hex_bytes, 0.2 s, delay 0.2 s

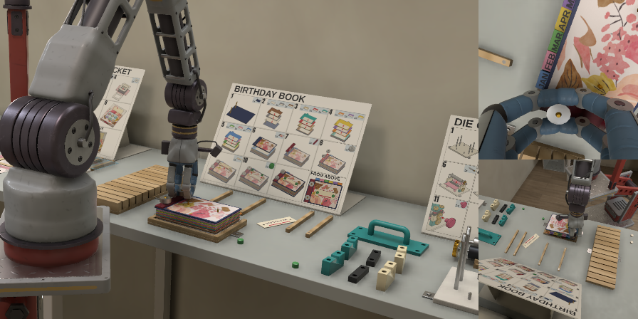R -106 513 1480, 0 100 1, -12 1 -99, 0, tips 18 -4 130, 18 4 130, -18 5 130, -18 -4 130. Base. Camera 557, 2 27 96, 100 -6 0

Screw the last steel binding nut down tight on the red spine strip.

8008008007FF7FF793FFF8087A583480086A84E80086784D80079884D800800800
